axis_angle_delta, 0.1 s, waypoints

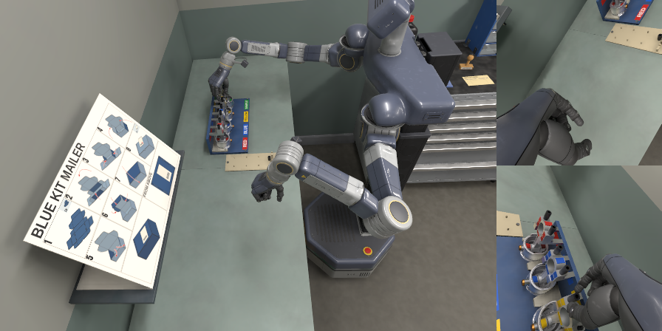R 648 -255 157, 2 2 -100, 70 71 3, 8, tips 16 31 124, 15 63 126, 7 44 74, -10 41 66, -22 40 60. L 419 372 241, -24 11 -96, -88 40 26, 12, tips 15 -27 124, 15 -65 125, 7 -43 74, -10 -40 66, -22 -39 60. Base. Camera 408 928 1074, 9 -64 -77, -100 -3 -9

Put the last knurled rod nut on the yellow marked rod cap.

right position: 0.0 0.0 0.4; rotation: -0.57 0.79 0.23 0.7; gripper: 1.1; thumb: -0.1 -0.3 0.0; index: 0.0 0.2 -0.1; middle: 0.0 0.0 -0.1; ring: 0.0 0.0 -0.1; little: 0.0 0.0 -0.1
left position: 0.1 0.1 0.0; rotation: 0.39 -0.18 -0.90 0.5; gripper: 1.3; thumb: 0.0 0.0 0.0; index: -0.1 0.0 0.0; middle: 0.0 0.0 0.0; ring: 0.0 0.0 0.0; little: 0.0 0.0 0.0
base: 0.0 0.0 0.0
